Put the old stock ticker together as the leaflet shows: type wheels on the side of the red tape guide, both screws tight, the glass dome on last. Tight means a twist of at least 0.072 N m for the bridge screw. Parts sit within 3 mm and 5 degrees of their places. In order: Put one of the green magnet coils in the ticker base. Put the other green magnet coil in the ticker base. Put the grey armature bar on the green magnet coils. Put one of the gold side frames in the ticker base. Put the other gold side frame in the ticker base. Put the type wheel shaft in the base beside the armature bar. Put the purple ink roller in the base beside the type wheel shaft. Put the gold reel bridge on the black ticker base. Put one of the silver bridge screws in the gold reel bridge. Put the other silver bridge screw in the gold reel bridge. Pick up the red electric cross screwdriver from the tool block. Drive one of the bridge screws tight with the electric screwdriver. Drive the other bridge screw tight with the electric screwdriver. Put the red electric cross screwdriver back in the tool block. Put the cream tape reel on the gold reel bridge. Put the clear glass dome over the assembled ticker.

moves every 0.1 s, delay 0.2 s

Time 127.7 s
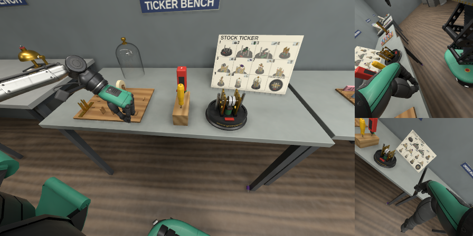C546 R614545273500600500506500600096t515488623i521606624m504606625r487607622l472604602e614548184 L444585335499600499401499514000t515460624i517450625m507455563r490457556l478458551e375532273 E524538

L496517484500491501500
L494528476500486502500
L493535473501483502500
L492541473501482503500
L491543475500481503500
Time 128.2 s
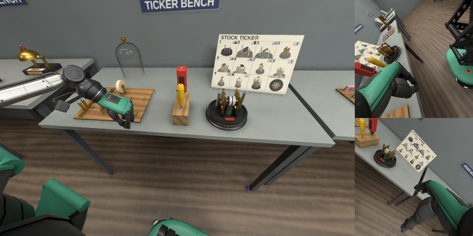C546 R614545273500600500506500600096t515488623i521606624m504606625r487607622l472604602e614548184 L442593328497600498400497501000t515460624i517450625m507455563r490457556l478458551e372531263 E524538

L490546478499481503500e497496480
L489548482499481503500
L489551487499481504500
L489553490499481504500
L490554492499481504500
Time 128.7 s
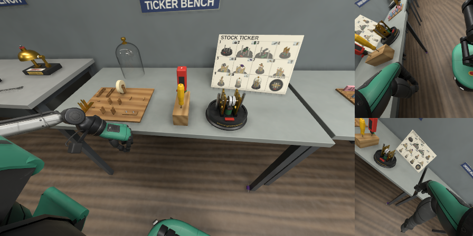C546 R614544273500600500506500600096t515488623i521606624m504606625r487607622l472604602e614548184 L437616318493600496406492468000t515460624i517450625m507455563r490457556l478458551e371528256 E524538

L491553494498481504500
L493551495498481504500
L494549496497481504500
L496545497497482503500
L497542498497482503500
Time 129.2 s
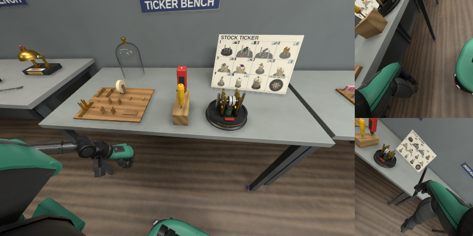C546 R614544273500600500506500600096t515488623i521606624m504606625r487607622l472604602e614548184 L433643313488599488422483440000t515460624i517450625m507455563r490457556l478458551e374532269 E524538

L498540498496482504500
L499539498496481504500
L501538498496481503500e522519534
L503538497496481503500e521524526
L504538497495481503500e519529518
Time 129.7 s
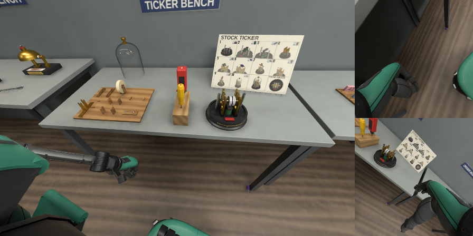C546 R614544273500600500506500600096t515488623i521606624m504606625r487607622l472604602e614548184 L431664312487597477446474420000t515460624i517450625m507455563r490457556l478458551e383541287 E524538

L504537497495481502500e520530515
L504537496494481502500
L504537497494481502500
L505537496494481502500
L504537495494482501500
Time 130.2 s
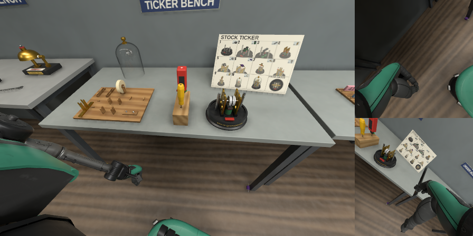C546 R614544273500600500506500600096t515488623i521606624m504606625r487607622l472604602e614548184 L434683310493593465475464410000t515460624i517450625m507455563r490457556l478458551e394556295 E524538

L505536496493482501500
L504537496493482501500
L505537495493482500500
L504537494493482500500e535528502
L505534495493483501500e536527499
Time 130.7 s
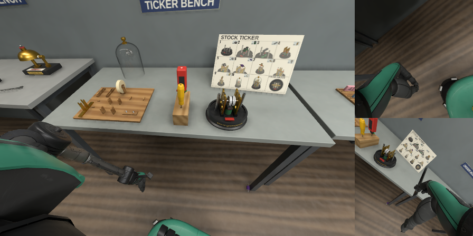C546 R614544273500600500506500600096t515488623i521606624m504606625r487607622l472604602e614548184 L436702307505588453504453412000t515460624i517450625m507455563r490457556l478458551e407571297 E524538

L505531497494485501500e533527494
L503525495495488501500e525523490
L502518498497491500500e519517492
L501510500498495500500e510510494
L501505500e503506495
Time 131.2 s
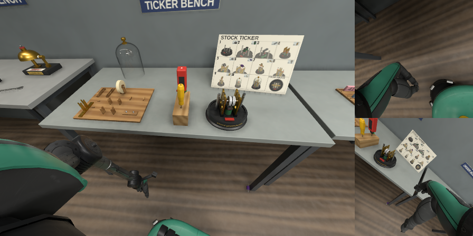C546 R614545273500600500506500600096t515488623i521606624m504606625r487607622l472604602e614548184 L439718304518582446526443422000t515460624i517450625m507455563r490457556l478458551e422583295 E524538

L501502500500499500500e499503496
Le498501496
hold
hold
hold
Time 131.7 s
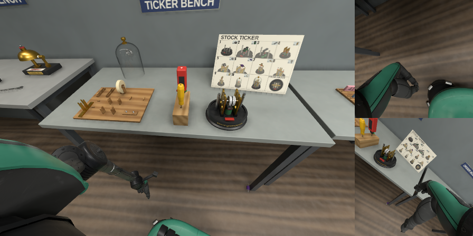C546 R614544273500600500506500600096t515488623i521606624m504606625r487607622l472604602e614548184 L440720304520582446528442423000t515460624i517450625m507455563r490457556l478458551e422585293 E524538

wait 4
L501500500
hold
hold
hold
R500500500 L499501500
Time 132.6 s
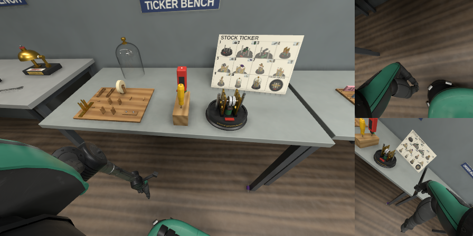C546 R614545273500600500506500600096t515488623i521606624m504606625r487607622l472604602e614548184 L440720304520582446528443423000t515460624i517450625m507455563r490457556l478458551e422585293 E524538

R500504500e500506502 L499504499e495506496
R500510501e501514504 L499509498e490512494
R500517501e501522507 L499516498e487519495
R500521501499500500500e502528508 L499521500499500500500e488524497
R500525501e502533509 L499525499e490528496
R500529501e500536509 L498528500e495531494
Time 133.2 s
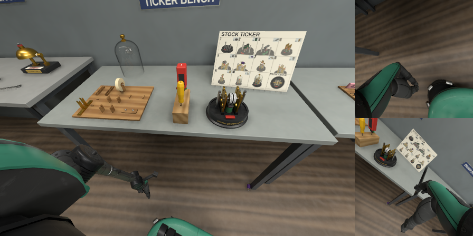C547 R613545272500600500506500600096t515488623i521606624m504606625r487607622l472604602e614551185 L439720301520582446529442423000t515460624i517450625m507455563r490457556l478458551e418587289 E524538

R500526500e500534508 L500526499500500500500e496528496
R500524500e501530507 L500524499e494525499
R500521500e503528508 L499522500e491524501
R500523501e503529508 L499523500e491525500
R501523501e503530508 L500523500e492525500
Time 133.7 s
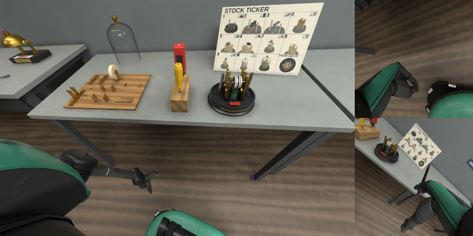C550 R611544267500600499506501600096t515488623i521606624m504606625r487607622l472604602e612554183 L436718295520581445529441424000t515460624i517450625m507455563r490457556l478458551e412587281 E524538

R500522500499500501500e503528508 L500522500e491524500
R500522499e503529508 L500522499e491524500
R500521500e503528508 L500521500500500500500e491524501
R500523500e503530508 L500522500e492525500
R500521500e504528508 L500521500e491524501
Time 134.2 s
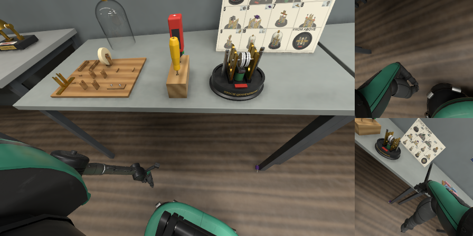C554 R608540261499600499505502600096t515488623i521606624m504606625r487607622l472604602e611554182 L433714287520581445529441424000t515460624i517450625m507455563r490457556l478458551e405583274 E524538

R500522500e504529508 L500522500e492525500
R500522500e504528509 L499522501e492524500
R500522500e504529509 L500522500e493525500
R500522499e504529509 L500522500e493525500
R500522499e504529509 L501522500e493525499
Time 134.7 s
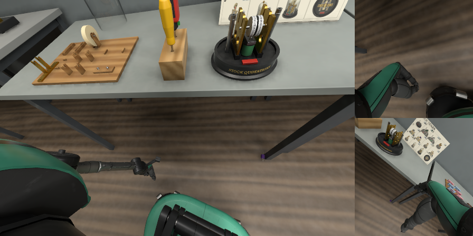C558 R605535256499600498504502600096t515488623i521606624m504606625r487607622l472604602e610552180 L429709280521581445530441425000t515460624i517450625m507455563r490457556l478458551e398579266 E524538

R500521499e505528509 L500521500e493525499
R499520500e505527509 L500520502e493524499
R499519499500500500500e505526509 L501520502e493524497
R500518499e506525509 L501519503501500500500e492523497
R500513498501500500500e507521509 L501515502e489520498
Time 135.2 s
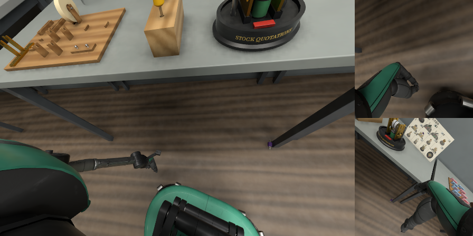C562 R602528250499600499503501600096t515488623i521606624m504606625r487607622l472604602e611548179 L426702272522581445532441425000t515460624i517450625m507455563r490457556l478458551e391574257 E524538

R500507498e506514507 L501509503501500500500e492514496
R499502498 L501503503501500499500e496507494
R499498498500500499500 L501499502e500501495
hold
L500501499
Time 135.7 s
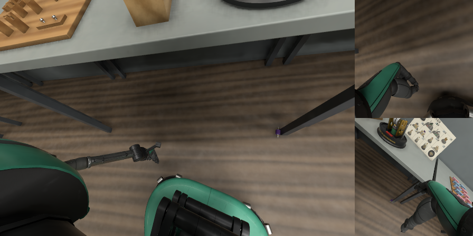C565 R600518245500600500502500600096t515488623i521606624m504606625r487607622l472604602e612540178 L424694267523582447532442425000t515460624i517450625m507455563r490457556l478458551e386566248 E524538

hold
hold
Lt503494498i501506498
Lt521482494i499482503m500505511r499500503
Lt539470484i499446499m498489546r500504528l502504512
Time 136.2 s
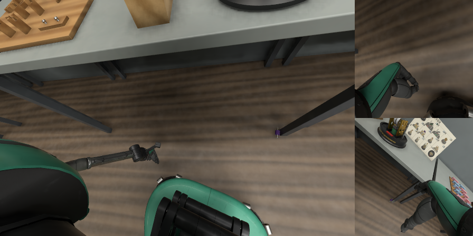C565 R600519245500600500502500600096t515488623i521606624m504606625r487607622l472604602e612541178 L425694268523582447532442425000t515460624i517450625m507455563r490457556l478458551e386567249 E524538

Lt542459471i506420480m497441561r496476559l498494540
Lt524459462i508431470m498395529r492420552l488454551
Lt502464464i509463475m500410496r492400514l479417520
Lt495478477i505486487m501455481r497430485l483431495
Lt493491491i503494494r500475484l494468485
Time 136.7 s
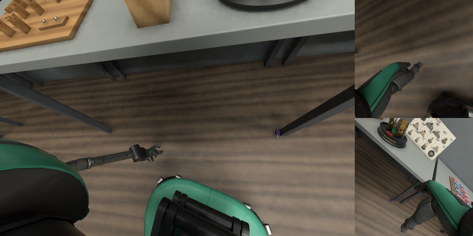C565 R600519245500600500502500600096t515488623i521606624m504606625r487607622l472604602e612541178 L425694267523582447532442425027t563406583i524364606m504363617r483386619l466414605e386567249 E524538

Lt496497499i501496495m500492492r500491492l500492493
L502504496m500493493r500493493l501494494
L507510490498500500500i501497496
L511516484497500499500
L513519481496500499500
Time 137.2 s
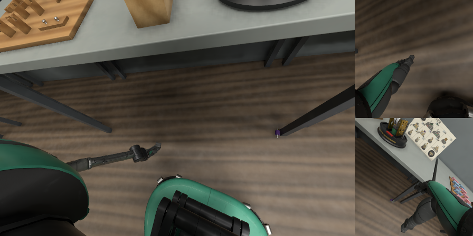C565 R600519245500600500502500600096t515488623i521606624m504606625r487607622l472604602e612541178 L425696266523581446532442425028t556396574i526361602m504347602r482355598l460377586e388568248 E524538

L513520480496500499500
L514520480496500499500
L514520480497500499500
L514520480497500499500
L513520480496500499500
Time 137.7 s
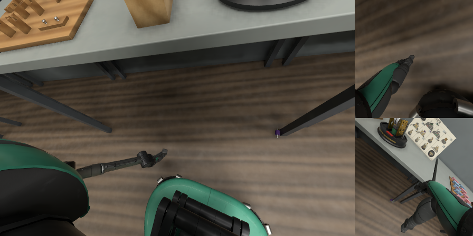C565 R600519245500600500502500600096t515488623i521606624m504606625r487607622l472604602e612541178 L433706256525577441531436430028t556396575i527360601m504346602r482355597l460377585e396577245 E524538

L513520480496500499500
L513518482497500499500
L511515484497500499500
L508511490
R500500500 L504507494499500500500
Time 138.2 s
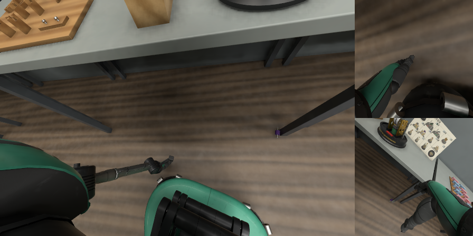C565 R600519245500600500502500600096t515488623i521606624m504606625r487607622l472604602e612541178 L439715246527572436529431434028t556396575i527360601m504346602r482355597l460377585e407584243 E524538

L501503496
hold
hold
hold
L500501500
L500503500
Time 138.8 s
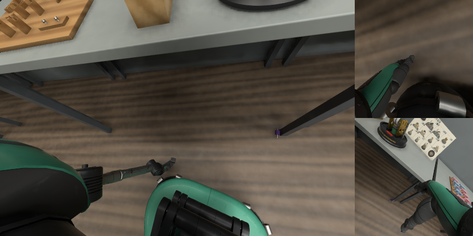C565 R600519245500600500502500600096t515488623i521606624m504606625r487607622l472604602e612541178 L440717245527572435529430435028t556396575i527360601m504346602r482355597l460377585e409585243 E524538

L501504500
L500505500
L500505501
L500505500
L501505500
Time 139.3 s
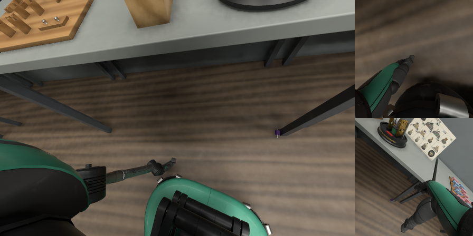C565 R600519245500600500502500600096t515488623i521606624m504606625r487607622l472604602e612541178 L440719245527572435529430435028t556396575i527360601m504346602r482355597l460377585e412586243 E524538

L500505500
L500500500m500501500
L500499498m501500500
Lm500498498
Lm500498497
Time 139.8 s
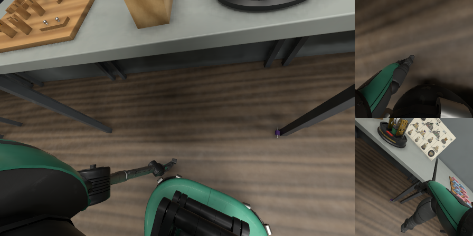C565 R600519245500600500501500600096t515488623i521606624m504606625r487607622l472604602e612541178 L440720245526573437530432433027t556396575i527360601m505348604r482355597l460377585e414587243 E524538

Lm500498497
Lm500498497
hold
L498493503
L496485507
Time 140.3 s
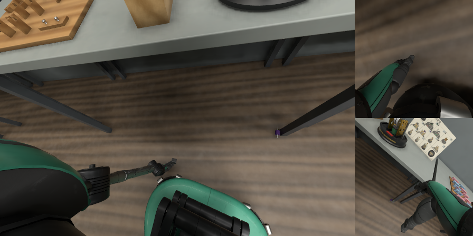C565 R600519245500600500502500600096t515488623i521606624m504606625r487607622l472604602e612541178 L440720245526572436529431434028t556396575i527360601m505347602r482355597l460377585e414587243 E524538

L492485514
L489492520500500499500m500500501
L487498525
L486501525m500501501
L487502525501500500500
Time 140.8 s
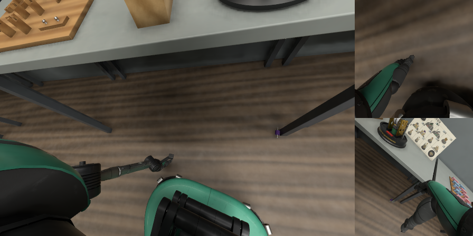C565 R600519245500600500502500600096t515488623i521606624m504606625r487607622l472604602e612541178 L436715252527572436529431434029t556396575i527360601m505346601r482355597l460377585e408584246 E524538

L487503525
L488502523501500500500
L489502520501500500500
L492501514
L496501508
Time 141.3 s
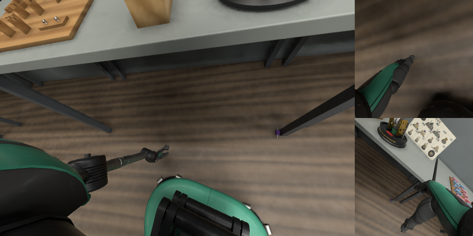C565 R600519245500600500502500600096t515488623i521606624m504606625r487607622l472604602e612541178 L430717264527573437529431433028t556396575i527360601m505347602r482355597l460377585e412585251 E524538

hold
L499500501
hold
L499500500
hold
hold
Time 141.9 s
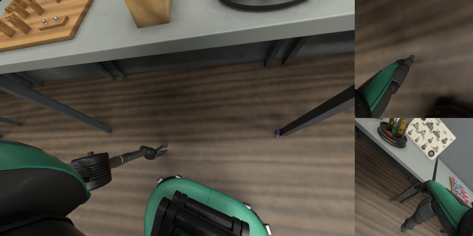C565 R600519245500600500502500600096t515488623i521606624m504606625r487607622l472604602e612541178 L429717266527573437529432433028t556396575i527360601m505347602r482355597l460377585e414585252 E524538

hold
Lt505503501i500499499m500501501r500501500
Lt520523514i499509508m500509508r500515512l500504504
Lt519552533i498518515m501519516r503556523l502525517
Lt493579544i498526518m502535519r506593498l512566511
Lt448589536i498523513m501535515r507583457l517576478
Lt446564517m501524507r505543448l512551458
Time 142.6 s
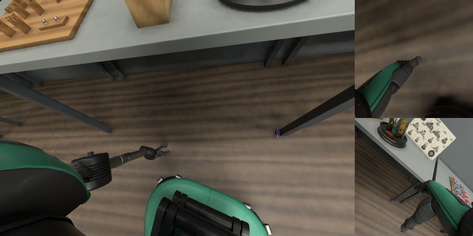C565 R600519245500600500502500600096t515488623i521606624m504606625r487607622l472604602e612541178 L429717266527573437529432433048t577431598i525375615m505361615r484395619l462395598e414585252 E524538

Lt461535501m500511502l509516468
Lt487514497r500500492
Lt493505498r500500498l502500496
Lt505497501i500497499m500499500
Lt535474500i501485493m500490498r500503507l501500500
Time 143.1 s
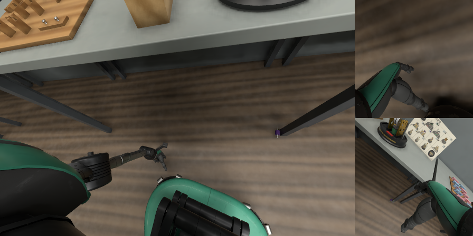C565 R600519245500600500502500600096t515488623i521606624m504606625r487607622l472604602e612541178 L429717266527573437529432433096t519511624i524394624m506393625r490460567l478462563e414585252 E524538

Lt556443486i502476486m499477495r498485540l498497520
Lt547418466i503472479m498467487r492437552l490473541
Lt506414454i502477480m498467480r493404525l482428529
Lt481440465r495419493l483425505
Lm500490491l488452486
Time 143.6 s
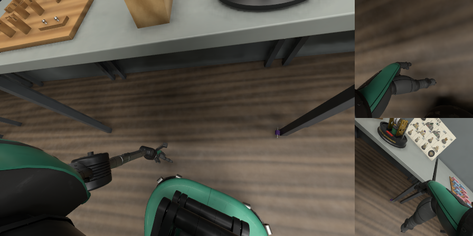C565 R600519245500600500502500600096t515488623i521606624m504606625r487607622l472604602e612541178 L429717266527573437529432433061t580441600i526367609m505362616r485422620l476446596e414585252 E524538

Lt489492496m500496496r500488491l499485490
Lt495497499i500497496m500499498r500492493l500493493
L504499493t497499500m500498497r500494494l500495494
L509499484m500498497
L512498476500501500500t499499500m500498497
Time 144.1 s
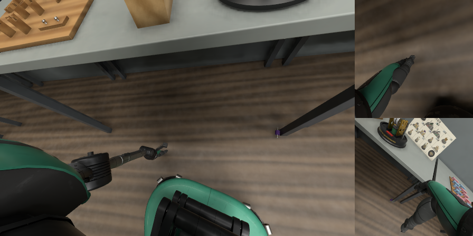C565 R600519245500600500502500600096t515488623i521606624m504606625r487607622l472604602e612541178 L429717266527573437529432433029t557397575i526359600m504348604r482357600l460380588e413585252 E524538

L513498475r500499499l500499500
L512498474500501500500
L513498474
L513498474500501500500l500500499e494499491
L513498474l500499498
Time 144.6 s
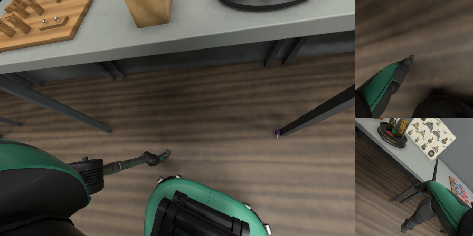C565 R600519245500600500502500600096t515488623i521606624m504606625r487607622l472604602e612541178 L434716255526573437528432432027t555396575i526359600m504349605r482355597l460377585e408584246 E524538

L513498474500501501500l500500499
L513498474l500500501
L512498477
L509499482
L505499490500501500500
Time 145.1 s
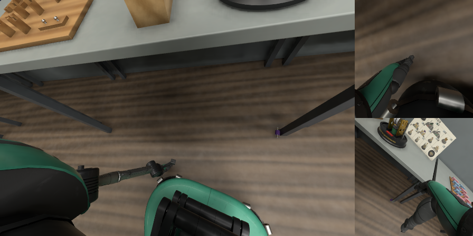C565 R600519245500600500502500600096t515488623i521606624m504606625r487607622l472604602e612541178 L441715242524574437528432432027t555396575i526359600m504349605r482355597l460376584e407584240 E524538

hold
hold
hold
hold
hold
hold
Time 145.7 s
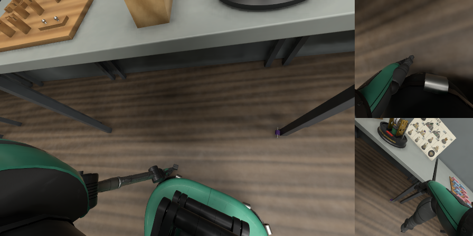C565 R600519245500600500502500600096t515488623i521606624m504606625r487607622l472604602e612541178 L443715238524574437528432432027t555396575i526359600m504349605r482355597l460377585e407584238 E524538

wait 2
B503497497
B507493492
B513488486
B517484481
B521480476
B525476471
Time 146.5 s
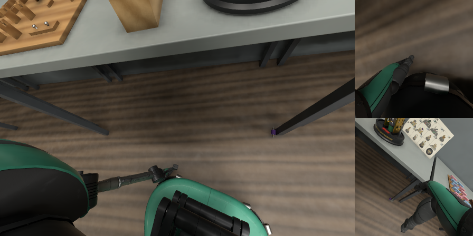C565 R600519245500600500502500600096t515488623i521606624m504606625r487607622l472604602e612541178 L443715238524574437528432432027t555396575i526359600m504349605r482355597l460377585e407584238 E524538

B529472467
B533468463
B536465459
B539462455
B541460453
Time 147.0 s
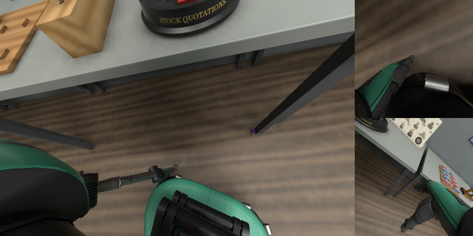C565 R600519245500600500502500600096t515488623i521606624m504606625r487607622l472604602e612541178 L443715238524574437528432432027t555396575i526359600m504349605r482355597l460377585e407584238 E524538

B542457451
B543456450
B544455449
B545456448
B545455448
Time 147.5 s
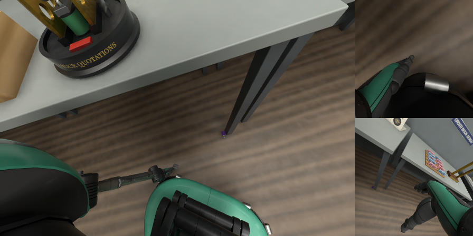C565 R600519245500600500502500600096t515488623i521606624m504606625r487607622l472604602e612541178 L442715238524574437528432432027t555396575i526359600m504349605r482355597l460377585e407584238 E524538

B544456449
B543457451
B541460453
B539462456
B536464459
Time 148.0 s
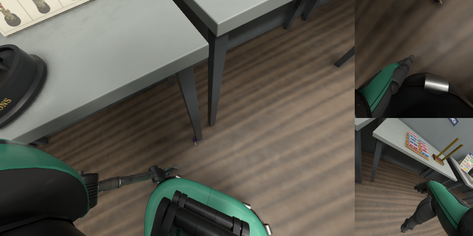C565 R600519245500600500502500600096t515488623i521606624m504606625r487607622l472604602e612541178 L442715238524574437528432432027t555396575i526359600m504349605r482355597l460377585e407584238 E524538

B533467462
B530471466
B526475470
B522479475
B517483480
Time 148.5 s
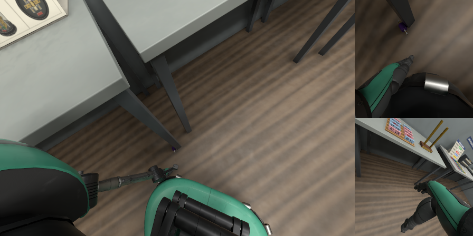C565 R600519245500600500502500600096t515488623i521606624m504606625r487607622l472604602e612541178 L442715238524574437528432432027t555396575i526359600m504349605r482355597l460377585e407584238 E524538

B513488486
B508493491
hold
hold
hold
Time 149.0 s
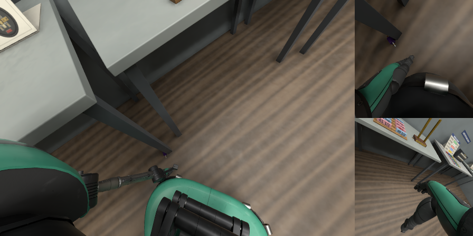C565 R600519245500600500502500600096t515488623i521606624m504606625r487607622l472604602e612541178 L442715238524574437528432432027t555396575i526359600m504349605r482355597l460377585e407584238 E524538

hold
L500500501
L498500507500500503500
L496500514499501507500
L495500519499501509500
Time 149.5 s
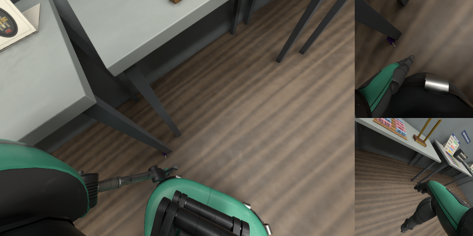C565 R600519245500600500502500600096t515488623i521606624m504606625r487607622l472604602e612541178 L442715239523574437528433432027t555396575i526359600m504349605r482355597l460377585e407584238 E524538

L495500520499501509500
L495499520499501509500
L495499519499501508500
L495500517499501508500
L496500515500501507500
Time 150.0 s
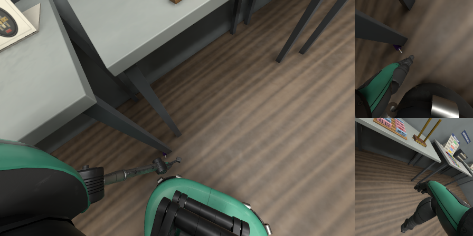C565 R600519245500600500502500600096t515488623i521606624m504606625r487607622l472604602e612541178 L439715248511575435537436432027t555396575i526359600m504349605r482355597l460377585e411586243 E524538

L499500510
L499500505500500502500
L499500501
hold
hold
